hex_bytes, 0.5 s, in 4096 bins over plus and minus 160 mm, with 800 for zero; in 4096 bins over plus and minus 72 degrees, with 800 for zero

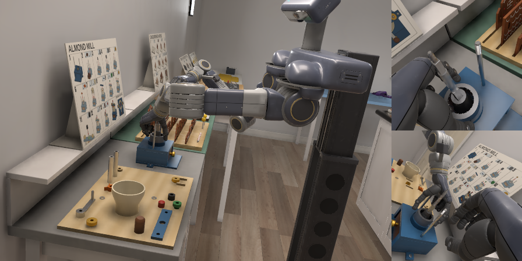R -31 333 1506, -27 85 -45, -39 -53 -75, 20, tips 15 30 124, 21 64 125, 4 64 125, -12 65 122, -28 67 109. L -96 446 1346, 21 94 27, 84 -3 -54, 67, tips 15 -6 125, 24 -88 126, 7 -88 126, -10 -40 66, -21 -39 59. Base. Camera 549, 4 29 96, 99 -13 0

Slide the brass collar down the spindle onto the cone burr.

800800800800800800CB580080080080080080080080080080080080080080080091681D50F8008008004C5800800800800800800800800800800800800800800800800800800
